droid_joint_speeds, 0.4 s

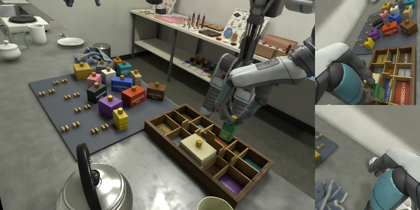R joints 19 68 12 109 66 -79 13, 591 -572 1163, 0 0 -100, 100 0 0, 119, tips 21 -14 152, 30 130 154, 6 130 155. L joints 91 74 -90 111 97 -46 -21, 607 322 1059, 1 -1 -100, -61 79 -2, 6, tips 22 -43 153, 34 -68 154, 8 -70 154. Torso joints 554. Base. Camera 1030 478 1339, -57 -59 -56, -76 64 10

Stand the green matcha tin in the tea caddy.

[-0.01, 0.00, 0.01, 0.00, 0.00, 0.00, 0.00, 0.00, 0.000, 0.000, 0.000, 0.000, 0.000, 0.000, 0.000, 0.000, 0.000, -0.10, 0.01, 0.03, -0.15, 0.22, -0.01, -0.42, 1.00, 0.000, 0.000, 0.000, 0.000, 0.000, 0.000, 0.000, 0.000, 0.000, 0.000, 0.000, 0.000, 0.000]
